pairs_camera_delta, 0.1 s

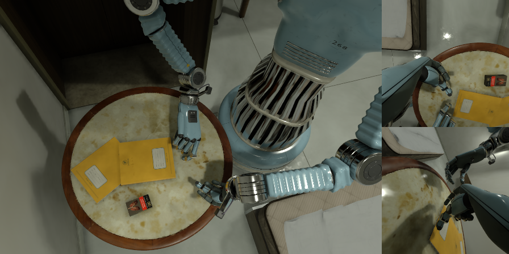R -30 66 1012, -48 46 75, 25 89 -39, 37, tips 16 47 128, 16 131 128, 7 69 82, -9 63 71, -20 61 62. L 33 193 912, -81 -31 49, -27 -56 -79, 32, tips 16 -65 127, 25 -113 128, 7 -114 128, -11 -114 122, -27 -117 106. Camera 1501, 4 -41 -91

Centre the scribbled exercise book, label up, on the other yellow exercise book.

R: position x=-2 y=+6 z=-5 rotation rx=-0.3 ry=+0.5 rz=+2.0 grip=-1 thumb thumb_x=+0 thumb_y=+0 thumb_z=+0 index index_x=+0 index_y=+0 index_z=-1 middle middle_x=+0 middle_y=+0 middle_z=-1 ring ring_x=-1 ring_y=+0 ring_z=+0 little little_x=+1 little_y=+0 little_z=+0 | L: position x=+0 y=+0 z=+0 grip=+1 thumb thumb_x=+0 thumb_y=+0 thumb_z=+0 index index_x=+0 index_y=+0 index_z=+0 middle middle_x=+0 middle_y=+0 middle_z=+0 ring ring_x=+0 ring_y=+0 ring_z=+0 little little_x=-1 little_y=+0 little_z=+0
